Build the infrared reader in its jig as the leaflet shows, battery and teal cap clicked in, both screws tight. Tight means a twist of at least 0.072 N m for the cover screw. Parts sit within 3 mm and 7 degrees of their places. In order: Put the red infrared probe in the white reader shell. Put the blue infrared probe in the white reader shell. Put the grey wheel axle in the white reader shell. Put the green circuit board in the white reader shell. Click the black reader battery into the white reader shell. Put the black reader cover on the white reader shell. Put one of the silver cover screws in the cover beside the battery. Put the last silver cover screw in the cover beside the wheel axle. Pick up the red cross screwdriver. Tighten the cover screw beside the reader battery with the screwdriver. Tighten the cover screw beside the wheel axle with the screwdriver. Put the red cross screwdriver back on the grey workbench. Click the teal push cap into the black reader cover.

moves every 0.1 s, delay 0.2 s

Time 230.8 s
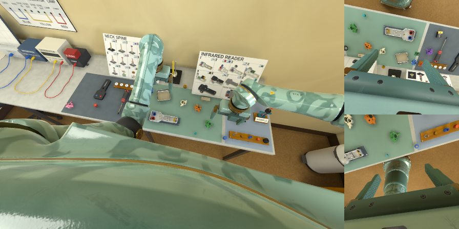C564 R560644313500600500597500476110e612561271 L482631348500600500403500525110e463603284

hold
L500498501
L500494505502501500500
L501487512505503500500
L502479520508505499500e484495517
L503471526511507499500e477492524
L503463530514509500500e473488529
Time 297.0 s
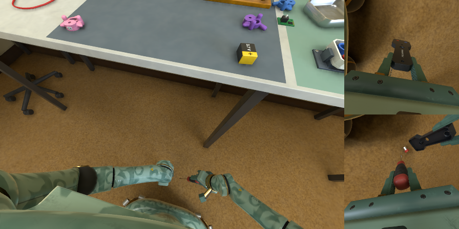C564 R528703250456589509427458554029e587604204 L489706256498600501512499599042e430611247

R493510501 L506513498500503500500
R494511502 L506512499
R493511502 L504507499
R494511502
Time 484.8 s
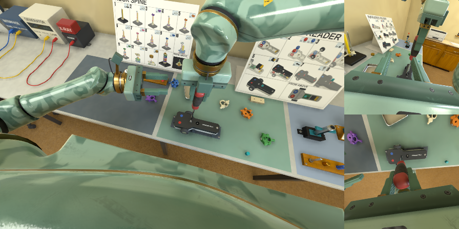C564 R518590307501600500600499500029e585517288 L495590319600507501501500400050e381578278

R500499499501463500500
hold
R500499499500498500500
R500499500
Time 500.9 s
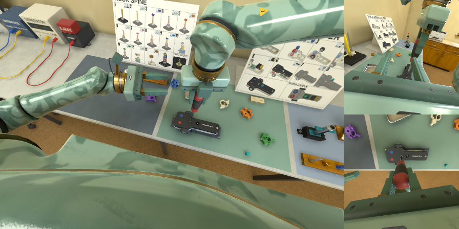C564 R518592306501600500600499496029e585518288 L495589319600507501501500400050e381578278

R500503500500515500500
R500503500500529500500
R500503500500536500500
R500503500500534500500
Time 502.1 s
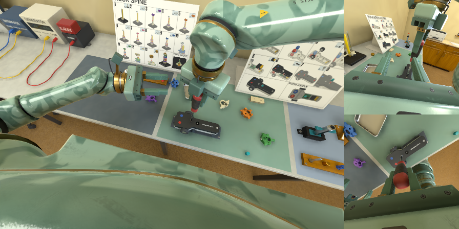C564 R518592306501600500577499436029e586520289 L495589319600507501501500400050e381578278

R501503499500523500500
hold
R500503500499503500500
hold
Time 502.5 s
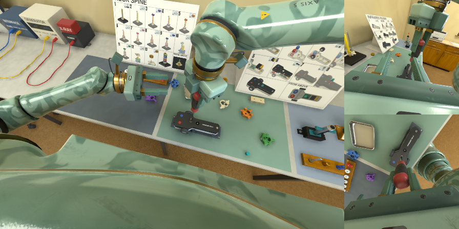C564 R518592306500600500548500412029e587522289 L495589319600507501501500400050e381578278

hold
R500503499500518500500
R500503499500533500500
R501503500500527500500e505511500
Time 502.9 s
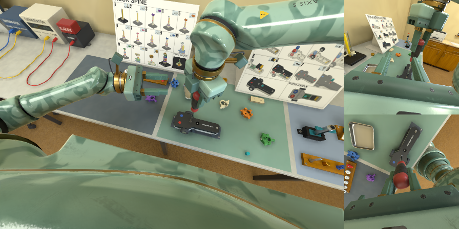C564 R518592306501600499546499411029e587522289 L495589319600507501501500400050e381578278

R501503500499512501500
hold
hold
R500502499500491500500
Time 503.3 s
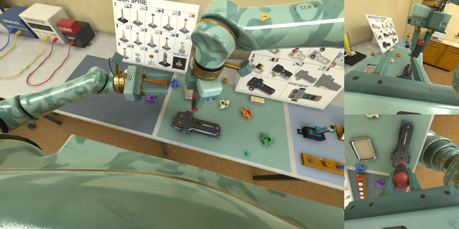C564 R518592306500600499518499402029e587525289 L495589319600507501501500400050e381578278

R500501499500482500500
R500497499499485500500
R500493499
R500488500500499500500
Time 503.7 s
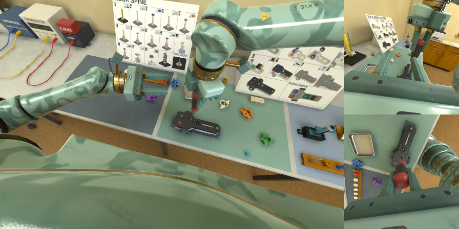C564 R518592306500600500533500406029e587524289 L495589319600507501501500400050e381578278

R500485500501497500500
R500487500500485500500
R500490501500471500500
R500491508500458500500
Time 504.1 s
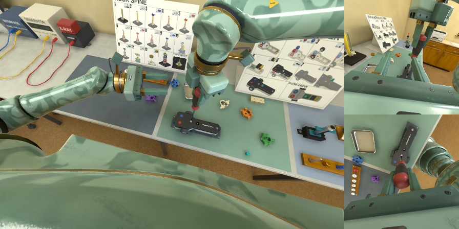C564 R518588306500600500539500408029e587521288 L495589319600507501501500400050e381578278

R501490515500449500500 L502500500
R503491524500447500500 L509500500
R504493529500450501500 L517501500
R503494526500459501500 L520501500
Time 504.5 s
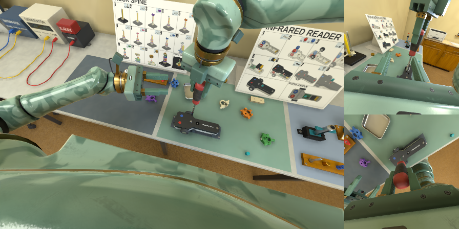C564 R519584310501600499586499449029e586516287 L496589320600507501501501400050e381578278

R502496519501470500500 L518501500
R501497510501483500500 L511501500
R500498503
R500499500
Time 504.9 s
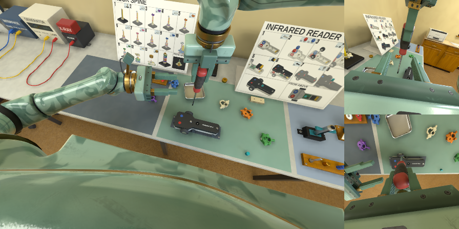C564 R520582320501600500600499499029e583513288 L504590320600507501501500400050e386581282

L500499499
L502499499
L511500499
L522502499
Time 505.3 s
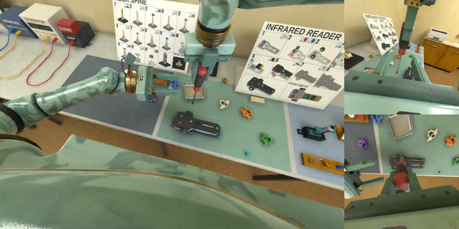C564 R520582321500600500600500501029e583513288 L504590320600507501501500400050e387581283

L530502500
L532501500
L530501500
L525501499
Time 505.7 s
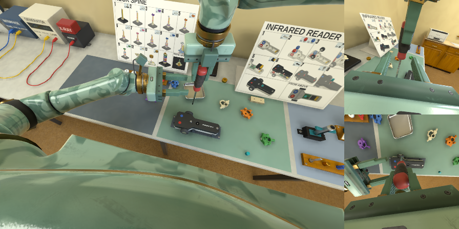C564 R520582320500600500600500501029e583513288 L514591320600507501501500400050e392583287

L515501500
hold
L500500499
hold
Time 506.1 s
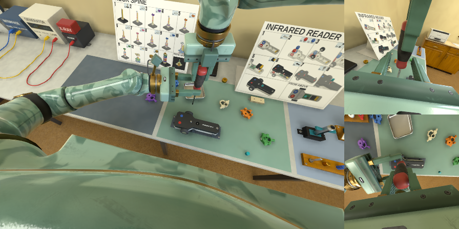C564 R520582320500600500600500501029e583513288 L522591320600507501501500400050e399585294

hold
L500500500500500500460
L500500500500500500460
L500499499500500500460
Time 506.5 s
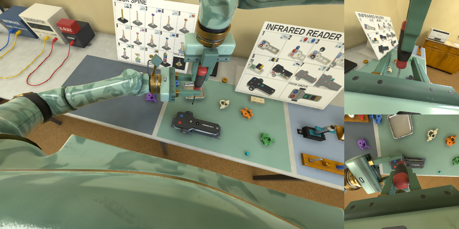C564 R520582320500600500600500501029e583513288 L522591320600507501501500400050e399584294

hold
hold
hold
R500500499500500500522
hold
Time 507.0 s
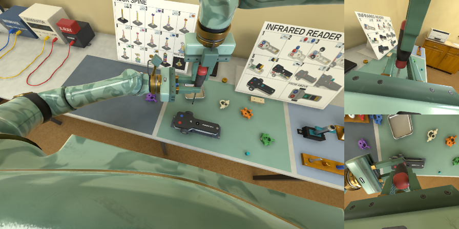C564 R520582321500600500600500501029e583513288 L522591319600507501501500400027e399584294

hold
hold
R500494500
R500483500
R500472499
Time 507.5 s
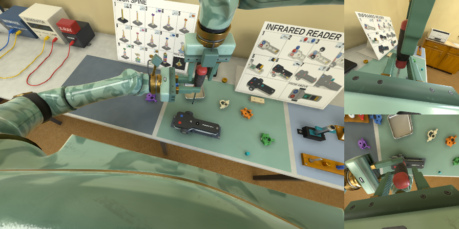C564 R520582321500600500600500501051e583513288 L522591320600507501501500400027e399584294

R500465499
R504467496500499500480 L496501500505505503500
R512477490500498500500 L489502501512514509500
R524498480499497500500 L483504503520522516500
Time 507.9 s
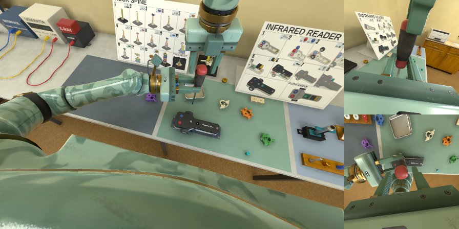C564 R520572320500600500600500501051e583507286 L522591320600507501501500400027e399584294

R536523471499497500500 L477505504526528521500
R542540465500496500500 L474506505529531524500
R544545462500496500500 L471506507530532525500
R544545462500496500500 L470507508530532525500
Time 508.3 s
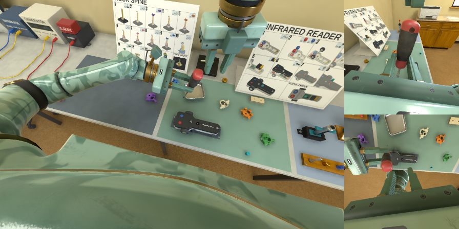C564 R529570313500600500600500505031e593506280 L516593320593529478471523407027e399576301

R544545463499496500500 L468507509530533525500
R543544463499496500500 L468506511530533524500
R543544463500497500500 L468505512530533524500
R543544463500497500500 L469504513529534522500
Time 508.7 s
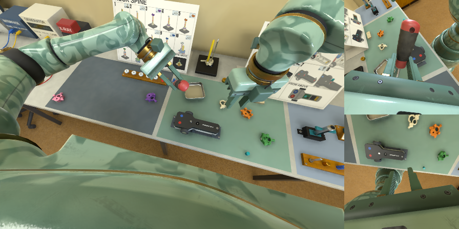C564 R547590298500600500599500511031e612516270 L503596324561570463425538446027e404561312

R543544463499496499500 L469504514528537519500
R540546466499496499500 L469506514525542515500
R533550472500497500500 L470509514522547512500
R523548480500498500500 L472511514518552509500
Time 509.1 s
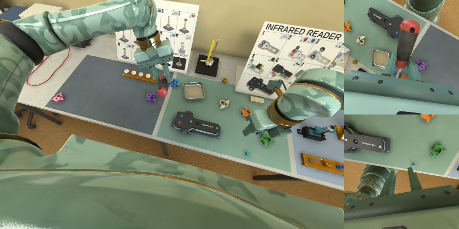C564 R566609283499600500599501516031e626526253 L490599329521595479403523505027e410551318

R511540491 L475513513512555505500
R502527498 L476515511507557503500
R499512500 L477516509504558502500e488522488
L479516508502558501500
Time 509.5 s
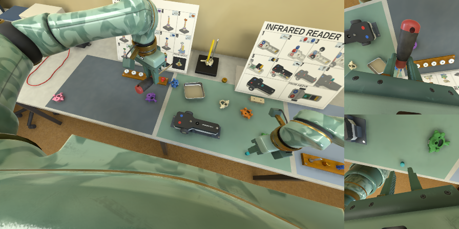C564 R576629275499600500598501520031e630536244 L479603335501600497431503572027e408553317

L480516508501558501500
L480516508501558501500
R500500500 L480516508500558501500
L480516508500559501500
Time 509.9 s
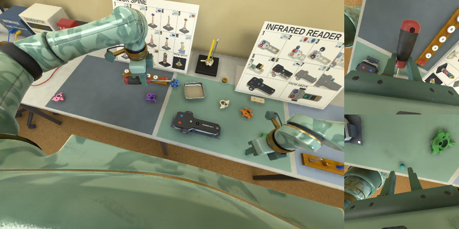C564 R576632275499600500598501520031e630538245 L470610339500600500508500600027e403561312

L480516508501558501500e492517486
L480516508501558500500e492517485
L481517508501558500500e493515486
L482521508501555500500e495514487
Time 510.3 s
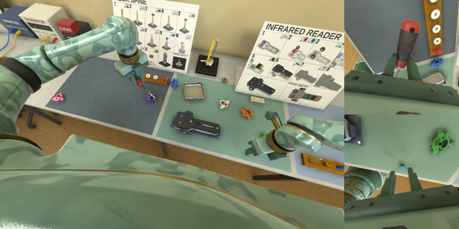C564 R576632275499600500598501520031e630538245 L462617342500600500579500561027e399568306

L484529507501548501500
L489533505501533500500
L495533502501516500500
L499525500
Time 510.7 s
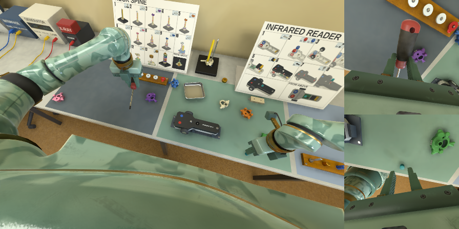C564 R576632275499600500598501520031e630538245 L454626346500600501599500488027e397574301

L501511499
L501502499
hold
hold
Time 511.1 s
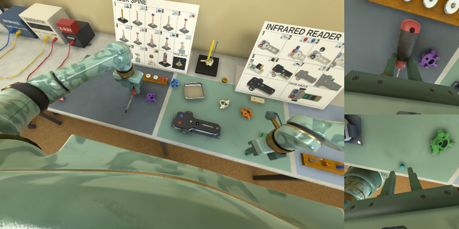C564 R576632275500600500598501520031e630538245 L453637346501600501596500474027e398579298

L500506500
L500512499
L500515499501500500500
L500513500
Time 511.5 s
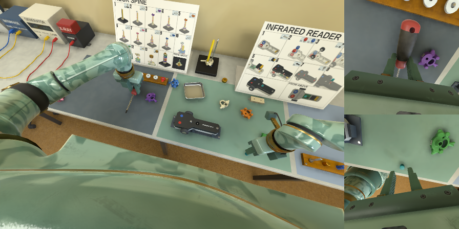C564 R576632275500600500598501520031e630538245 L453638346501600501597500474027e398579298

L499508499
hold
L500501499
hold
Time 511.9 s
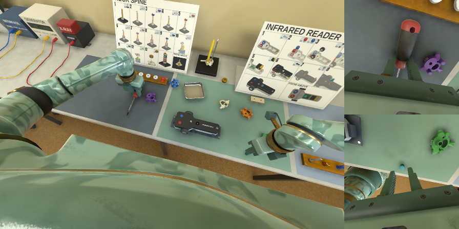C564 R576632275499600500598501520031e630538245 L453643346501600502597500474027e399581297

R500501500 L500501499500500500519
R500509499
R500517499 L500500499
R501521498500499499500e498517502 L500492500
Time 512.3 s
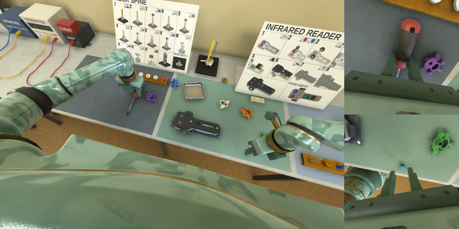C564 R576632275499600500598501520031e630538246 L453643346501600502597500474043e399581296

R501519498e499519498 L500485500
R501512499 L500479500
R500504500501500500470 L500475499
L500473500
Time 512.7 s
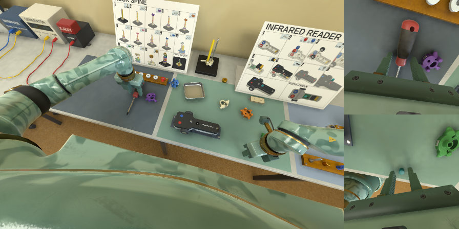C564 R576641274500600499598500521031e629544246 L453639346501600503597500474046e398580297

L500472500
L500477500
L500485499
L499493499
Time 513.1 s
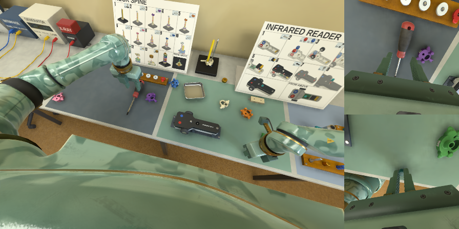C564 R576641274500600500598500521012e629545246 L453628346501600503597500474046e396575299

hold
hold
hold
R500494499 L505482496
R500487499 L510462493499500500500
